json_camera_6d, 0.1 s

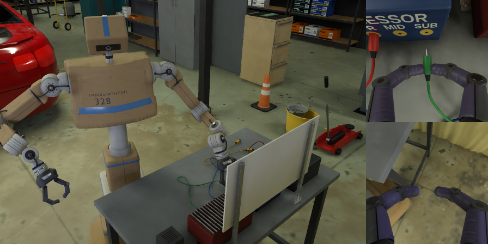R -520 338 1383, 54 84 10, -50 42 -76, 22, tips 0 -19 130, 0 19 131. L 243 310 1567, 34 94 5, -77 31 -56, 8, tips 0 13 130, 0 -11 131. Base. Camera 1054, -1 -88 -48
{"right": {"position": [-0.520, 0.338, 1.383], "rotation": [0.678, -0.353, -0.645, -0.504, 0.415, -0.757], "gripper": 0.022, "thumb": [0.000, -0.019, 0.130], "index": [0.000, 0.019, 0.131]}, "left": {"position": [0.243, 0.310, 1.567], "rotation": [0.541, -0.153, -0.827, -0.769, 0.308, -0.560], "gripper": 0.008, "thumb": [0.000, 0.013, 0.130], "index": [0.000, -0.011, 0.131]}, "base": [0.000, 0.000, 0.000]}

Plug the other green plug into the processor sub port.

{"right": {"position": [-0.520, 0.338, 1.383], "rotation": [0.678, -0.353, -0.645, -0.504, 0.415, -0.757], "gripper": 0.022, "thumb": [0.000, -0.019, 0.130], "index": [0.000, 0.019, 0.130]}, "left": {"position": [0.252, 0.314, 1.554], "rotation": [0.555, -0.145, -0.819, -0.761, 0.309, -0.570], "gripper": 0.000, "thumb": [0.000, 0.005, 0.125], "index": [0.000, 0.002, 0.122]}, "base": [0.000, 0.000, 0.000]}
